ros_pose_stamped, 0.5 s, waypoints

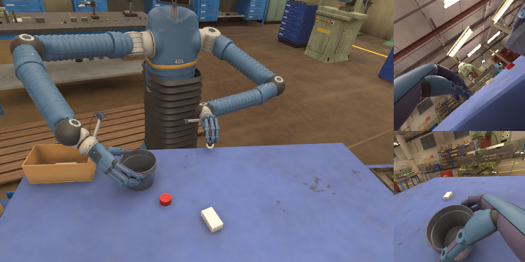R 797 -475 950, 7 81 -58, 100 -8 0, 116, tips 15 -38 132, 23 104 142, 6 101 142, -10 97 138. L 742 -150 915, 84 -30 -45, -42 16 -89, 0, tips 15 -37 144, 23 -51 142, 6 -53 142, -10 -46 137. Camera 1412 -626 1540, -70 43 -57, 47 88 8
right_pose: {position: {x: 0.7969, y: -0.4753, z: 0.9498}, orientation: {x: -0.652, y: -0.602, z: -0.339, w: 0.312}}
right_gripper: {position: 0.1162}
right_thumb: {thumb_x: 0.0152, thumb_y: -0.0384, thumb_z: 0.1322}
right_index: {index_x: 0.0232, index_y: 0.1038, index_z: 0.1424}
right_middle: {middle_x: 0.0058, middle_y: 0.1012, middle_z: 0.1424}
right_ring: {ring_x: -0.0103, ring_y: 0.0974, ring_z: 0.1378}
left_pose: {position: {x: 0.7423, y: -0.1497, z: 0.9146}, orientation: {x: -0.489, y: 0.698, z: -0.428, w: 0.302}}
left_gripper: {position: 0.0000}
left_thumb: {thumb_x: 0.0146, thumb_y: -0.0371, thumb_z: 0.1439}
left_index: {index_x: 0.0234, index_y: -0.0513, index_z: 0.1423}
left_middle: {middle_x: 0.0058, middle_y: -0.0526, middle_z: 0.1422}
left_ring: {ring_x: -0.0102, ring_y: -0.0463, ring_z: 0.1375}

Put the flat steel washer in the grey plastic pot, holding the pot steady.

right_pose: {position: {x: 0.7969, y: -0.4753, z: 0.9496}, orientation: {x: -0.652, y: -0.602, z: -0.339, w: 0.312}}
right_gripper: {position: 0.1109}
right_thumb: {thumb_x: 0.0147, thumb_y: -0.0264, thumb_z: 0.1382}
right_index: {index_x: 0.0225, index_y: 0.0928, index_z: 0.1434}
right_middle: {middle_x: 0.0059, middle_y: 0.0896, middle_z: 0.1423}
right_ring: {ring_x: -0.0103, ring_y: 0.0962, ring_z: 0.1379}
left_pose: {position: {x: 0.7559, y: -0.1544, z: 0.9235}, orientation: {x: -0.488, y: 0.698, z: -0.428, w: 0.301}}
left_thumb: {thumb_x: 0.0157, thumb_y: -0.0463, thumb_z: 0.1430}
left_index: {index_x: 0.0218, index_y: -0.0438, index_z: 0.1392}
left_middle: {middle_x: 0.0056, middle_y: -0.0482, middle_z: 0.1399}
left_ring: {ring_x: -0.0102, ring_y: -0.0461, ring_z: 0.1375}
